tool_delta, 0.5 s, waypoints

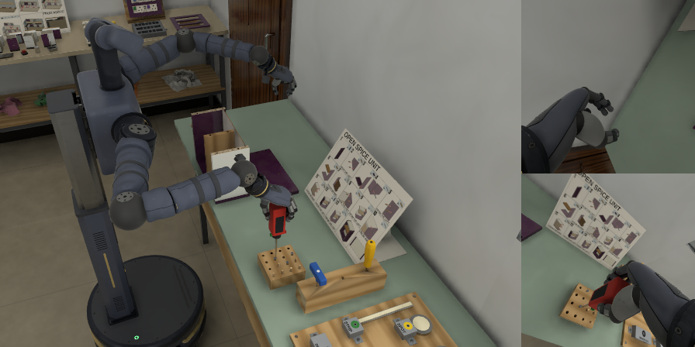R 55 987 1032, 0 100 0, 95 0 32, 35, tips 14 21 124, 21 71 125, 4 72 125, -12 72 122, -28 67 110. L 99 969 1750, -3 94 33, -100 -1 -8, 35, tips 15 -22 124, 24 -72 126, 7 -71 125, -10 -40 67, -22 -39 60. Base. Camera 2086, 0 63 78, 100 -1 0

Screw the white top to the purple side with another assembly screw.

R503501503500500500485t504550475i499470489m501483494r500492498l500500500 L500500500500500500499t500500500i500500500m500500500r500500500l500500500 B500500500
